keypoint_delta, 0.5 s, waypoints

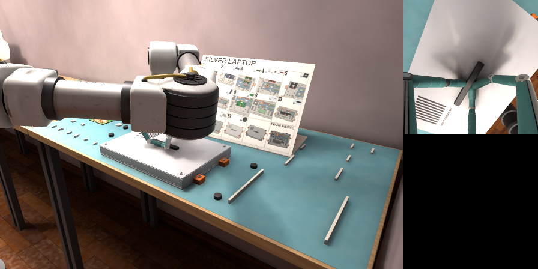R -123 403 819, -4 100 -5, -61 -6 -79, 8, tips 0 -17 166, 7 5 165, -3 5 167. Base. Camera 418, 0 39 92, 100 1 0

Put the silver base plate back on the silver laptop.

R498496502506500509494499493t500493500i507504501m492504500 B500500500
